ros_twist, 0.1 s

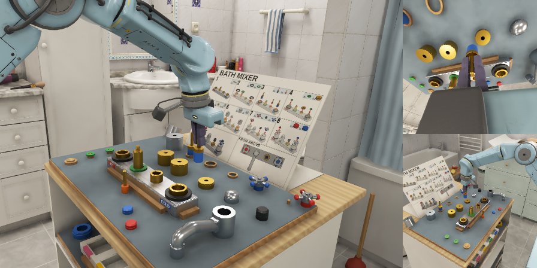R 675 1 933, 14 -1 -99, -8 -100 0, 7. Base. Camera 188 -541 1179, 64 70 -30, 75 -66 4

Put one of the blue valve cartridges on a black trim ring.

twist: {linear: {x: -0.176, y: -0.102, z: 0.019}, angular: {x: 0.00, y: 0.02, z: -0.18}}
gripper: {position: 0.000}
cmd_vel: {linear: {x: 0.000, y: 0.000}, angular: {z: 0.00}}
